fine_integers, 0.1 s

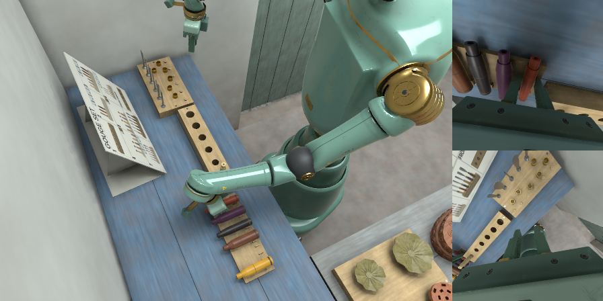R 498 -263 1016, 6 -2 -100, -34 -94 -1, 26. L 489 235 789, -34 -7 -94, 24 -97 -1, 29. Base. Camera 621 643 1814, -16 -50 -85, -98 21 6
49799,-26291,101637,30889,-5404,1011,2610,48903,23464,78923,30371,3701,-5459,2920,0,0,0

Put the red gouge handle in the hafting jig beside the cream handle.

49794,-26284,101638,30889,-5403,1011,2610,48909,23445,78951,30364,3699,-5450,20,0,-1,0
